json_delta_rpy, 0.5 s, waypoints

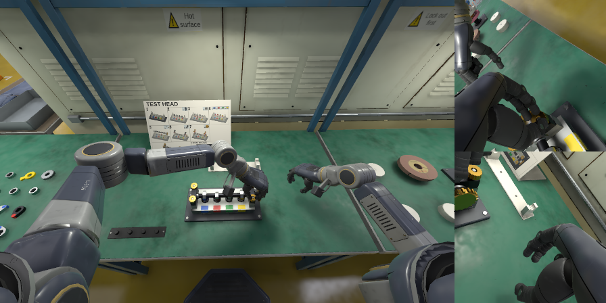R 446 -290 113, 0 0 -100, 86 50 0, 40, tips 15 20 124, 24 74 126, 6 74 126, -10 40 66, -21 39 60. L 398 -107 129, -1 -1 -100, 14 99 -1, 8, tips 26 -34 123, 22 -58 124, 5 -57 124, -10 -41 60, -22 -40 54. Base. Camera 109 -1 711, 66 -1 -75, -2 -100 0

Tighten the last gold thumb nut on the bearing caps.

{"right": {"position": {"x": 1.0, "y": -1.1, "z": -0.7}, "rotation": {"roll": 0.1, "pitch": 0.1, "yaw": 0.0}, "thumb": {"thumb_x": 0.3, "thumb_y": 0.1, "thumb_z": 0.8}, "index": {"index_x": -0.7, "index_y": -0.6, "index_z": 0.0}, "middle": {"middle_x": 0.0, "middle_y": -0.4, "middle_z": -0.1}, "little": {"little_x": -0.7, "little_y": 0.0, "little_z": -0.5}}, "left": {"position": {"x": -3.4, "y": 2.3, "z": 1.1}, "rotation": {"roll": 0.4, "pitch": -0.1, "yaw": -1.4}, "grip": 0.00, "thumb": {"thumb_x": -6.9, "thumb_y": -3.3, "thumb_z": -1.0}, "index": {"index_x": 0.8, "index_y": -2.1, "index_z": 0.0}, "middle": {"middle_x": 0.8, "middle_y": -2.9, "middle_z": -1.1}, "ring": {"ring_x": 0.1, "ring_y": -1.1, "ring_z": 1.3}, "little": {"little_x": -0.3, "little_y": -0.9, "little_z": 1.0}}, "base": {"forward": -0.1, "left": 0.2, "turn_left": 0.0}}
